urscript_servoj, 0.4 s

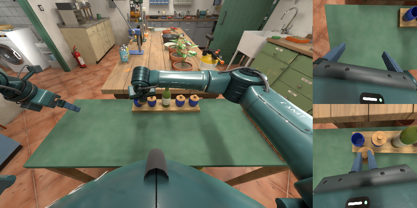R joints 86 7 -91 90 -122 79 73, 517 73 934, 49 11 -87, 23 -97 0, 17. L joints 54 93 -49 123 -93 69 17, 411 382 984, 41 -11 -90, -25 -97 0, 110. Torso joints 368. Base. Head 0 45. Camera 111 0 1298, 71 0 -71, 0 -100 0
servoj([1.5065, 0.1182, -1.5860, 1.5653, -2.1329, 1.3801, 1.2724]) # right
rq_move(216) # right
servoj([0.9450, 1.6204, -0.8582, 2.1401, -1.6214, 1.2053, 0.2948]) # left
rq_move(0) # left
set_torso([0.368])
set_base([0.000, 0.000, 0.0000])
set_head([-0.0004, 0.7846])

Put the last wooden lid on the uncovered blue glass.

servoj([1.4858, -0.0114, -1.5853, 1.2940, -2.1168, 1.2852, 1.1139]) # right
rq_move(223) # right
servoj([0.9449, 1.6207, -0.8583, 2.1399, -1.6206, 1.2045, 0.2941]) # left
set_base([0.000, 0.000, -0.0001])
set_head([0.0021, 0.7826])
